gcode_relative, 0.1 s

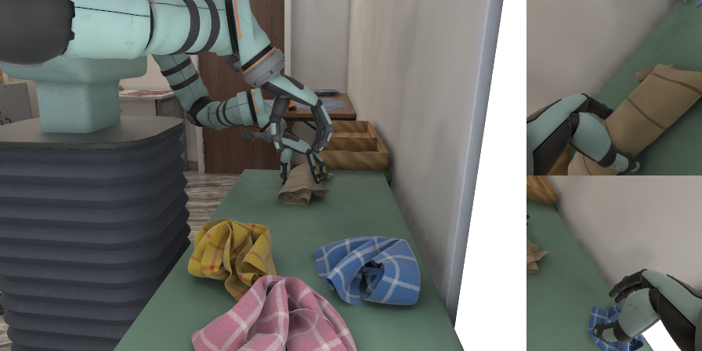R 446 -174 160, 0 0 -100, 98 20 0, 43, tips 12 11 104, 18 67 105, 3 67 105. L 438 104 18, 12 -1 -99, -99 5 -12, 66, tips 13 0 105, 17 -77 108, 3 -80 105. Base. Camera 482 -786 297, -14 95 -29, 99 14 -1

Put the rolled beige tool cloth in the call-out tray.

T1 G91 G1 X0.0 Y0.0 Z0.0 A0.0 B0.0 C0.0 S43.8
T2 G91 G1 X0.0 Y0.0 Z0.0 A0.0 B0.0 C0.0 S63.5
T2 M100 (thumb) 0.2 -2.6 0.0
T2 M100 (index) 0.0 5.8 0.0
T2 M100 (middle) 0.0 3.0 0.0
